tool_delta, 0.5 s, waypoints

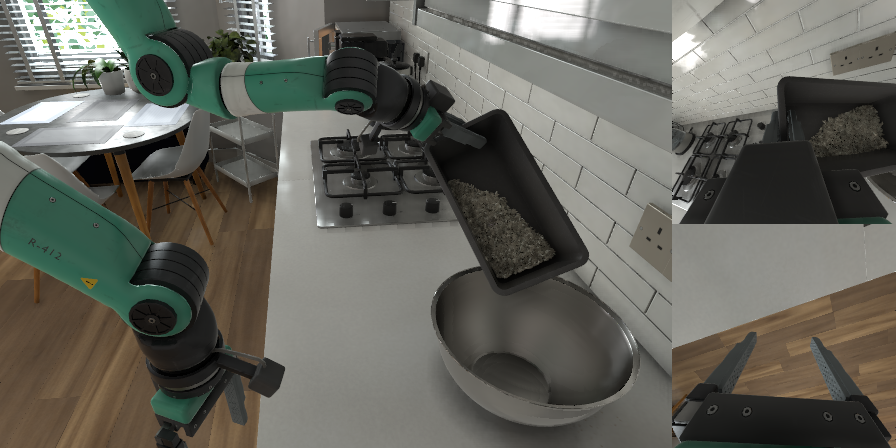R -142 473 272, 2 100 1, -33 1 -94, 80. L 210 229 619, 80 45 41, 26 36 -90, 10. Base. Camera 1454, -1 53 85, 100 1 0

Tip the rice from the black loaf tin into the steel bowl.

R500500500 L548550483504515537490 B500500500
